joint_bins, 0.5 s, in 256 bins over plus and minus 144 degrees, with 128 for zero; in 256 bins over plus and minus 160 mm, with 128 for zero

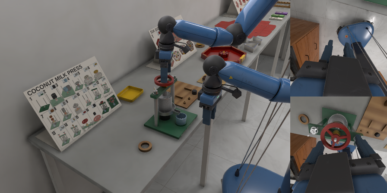R joints -23 31 80 1 -109 25, 572 -3 250, 3 3 -100, -3 -100 -3, 94. L joints -3 -8 118 0 -110 -20, 381 201 175, 0 0 -100, -40 -92 0, 34. Torso joints 824. Base. Camera 436 1015 788, 19 -82 -54, -98 -19 -6

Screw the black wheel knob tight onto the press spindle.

137 114 148 133 126 126 136 128 128 128 128 128 128 93 128 128 128 128
